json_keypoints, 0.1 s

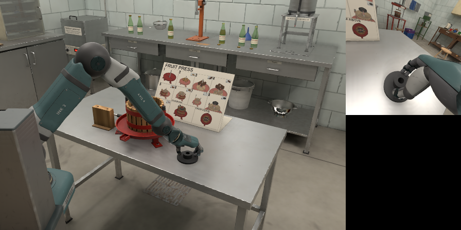R 402 -493 29, 39 3 -92, 7 -100 0, 51, tips 15 14 124, 21 80 125, 4 80 125. Base. Camera -631 -428 716, 90 0 -44, 0 -100 1
{"arm": {"points": [355.3, -497.2, 140.0, 399.3, -458.0, 29.6, 404.5, -528.6, 29.3], "thumb": [15.0, 14.0, 124.2], "index": [20.8, 79.9, 125.4], "middle": [4.1, 79.6, 125.4]}, "base": [0.0, 0.0, 0.000]}

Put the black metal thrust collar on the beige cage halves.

{"arm": {"points": [355.3, -497.2, 137.9, 399.3, -458.1, 27.5, 404.5, -528.6, 27.2], "thumb": [15.0, 13.5, 124.1], "middle": [4.2, 79.7, 125.4]}}
